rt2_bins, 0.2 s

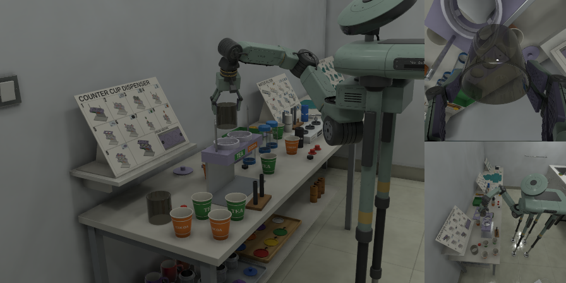R 669 51 315, 25 -24 -94, 71 70 1, 83. Base. Camera -186 1445 682, 53 -80 -29, -84 -54 -4

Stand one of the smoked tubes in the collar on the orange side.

0 97 134 130 128 128 141 101 128 128 128
